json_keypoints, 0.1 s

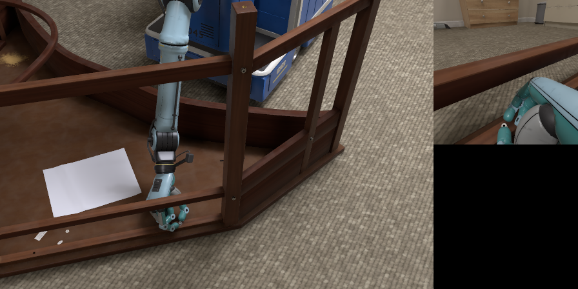R 973 313 40, 3 56 -83, 100 -6 0, 3, tips 21 41 128, 22 71 130, 7 51 88, -12 48 79, -26 47 71. Camera 1666 823 1287, -60 -34 -72, -51 86 2
{"arm": {"points": [969.0, 246.7, 139.3, 961.5, 314.2, 39.6, 984.1, 312.8, 39.6], "thumb": [20.8, 41.0, 128.4], "index": [21.8, 71.5, 130.3], "middle": [7.3, 51.4, 88.3], "ring": [-12.0, 47.8, 78.6], "little": [-25.7, 46.7, 70.7]}}

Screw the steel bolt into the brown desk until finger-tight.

{"arm": {"points": [969.3, 246.1, 139.3, 961.5, 313.9, 39.9, 984.1, 312.6, 39.9], "index": [21.1, 71.8, 130.2], "middle": [7.2, 51.4, 88.6], "ring": [-12.0, 47.8, 78.8], "little": [-25.6, 46.8, 71.1]}}
